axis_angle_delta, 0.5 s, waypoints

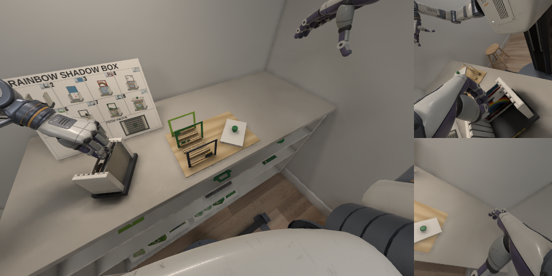R 479 -440 346, 0 0 -100, 100 0 0, 96, tips 15 -37 106, 21 130 107, 4 130 108, -12 131 104, -31 125 84. L 436 224 130, -3 -10 -99, 29 95 -11, 0, tips 16 -42 122, 21 -56 124, 4 -54 123, -10 -40 66, -22 -39 59. Base. Camera 126 -21 469, 64 -18 -75, -26 -96 0

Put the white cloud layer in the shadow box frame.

right position: 0.0 0.0 0.0; thumb: 0.0 0.0 0.0; index: 0.0 -0.1 0.0; middle: 0.0 0.0 0.0; ring: 0.0 0.0 0.0; little: 0.0 0.0 0.0
left position: 0.4 -0.4 2.8; rotation: 0.00 0.00 1.00 2.6; gripper: 0.8; thumb: 0.0 0.6 0.0; index: 0.0 -0.4 0.0; middle: 0.0 -0.6 0.0; ring: 0.0 0.0 0.0; little: 0.0 0.0 0.0
base: 0.0 0.0 0.0
